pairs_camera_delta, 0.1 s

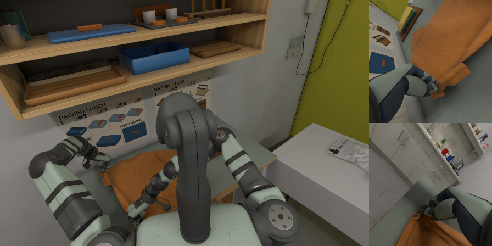R -191 404 806, -9 88 47, -87 15 -46, 0, tips 11 34 105, 18 40 105, 3 42 106, -11 38 102. L -399 235 998, -17 87 47, -77 18 -61, 0, tips 13 -34 105, 18 -44 106, 3 -40 106, -10 -39 102. Base. Camera 800, -6 -83 -55

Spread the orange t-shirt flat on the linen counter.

R: position x=+5 y=-5 z=+1 rotation rx=-1.7 ry=-1.2 rz=+2.2 thumb thumb_x=+9 thumb_y=+42 thumb_z=-30 index index_x=-5 index_y=-25 index_z=-17 middle middle_x=+2 middle_y=-14 middle_z=-9 ring ring_x=+0 ring_y=+0 ring_z=+0 | L: position x=+18 y=-17 z=+3 rotation rx=-2.1 ry=-0.8 rz=+3.2 grip=+1 thumb thumb_x=+7 thumb_y=-43 thumb_z=-31 index index_x=-3 index_y=+27 index_z=-16 middle middle_x=+3 middle_y=+15 middle_z=-10 ring ring_x=+0 ring_y=-1 ring_z=+0 | base forward=+0 left=+0 turn_left=+0.0
